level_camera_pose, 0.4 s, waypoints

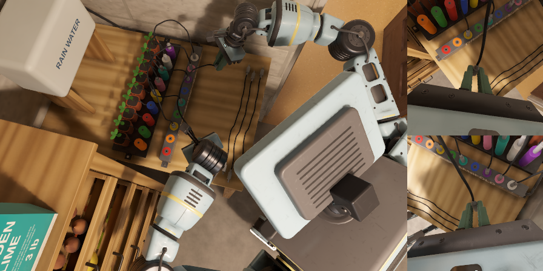R 6 880 499, -38 91 -18, -43 0 90, 12. L -67 875 216, -22 89 40, 88 0 47, 12. Base. Camera 1030, -5 96 26, 100 5 0
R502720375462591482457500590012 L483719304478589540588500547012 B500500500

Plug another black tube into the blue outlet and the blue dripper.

R486720369428569493490500599000 L468715323445564554570501571000
